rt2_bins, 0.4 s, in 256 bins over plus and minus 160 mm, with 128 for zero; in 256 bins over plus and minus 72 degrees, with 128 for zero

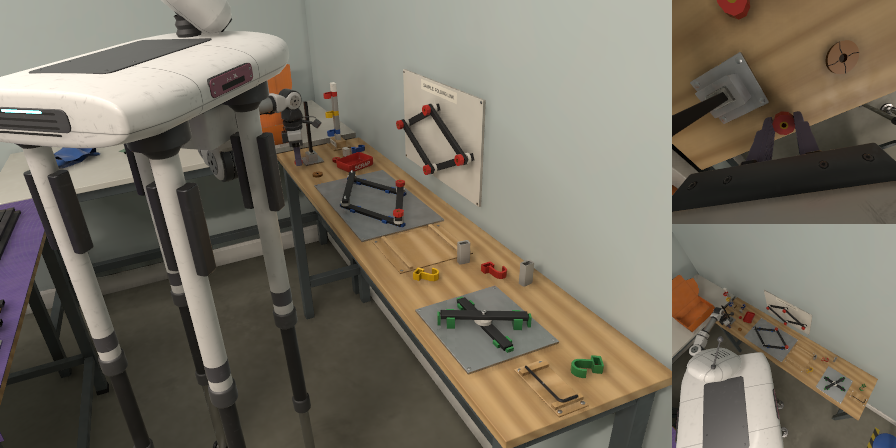R 795 126 31, 1 -1 -100, -87 -49 0, 27. Base. Camera -803 -767 723, 80 38 -47, 39 -92 -9

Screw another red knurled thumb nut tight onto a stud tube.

0 89 84 152 128 129 167 255 128 128 128
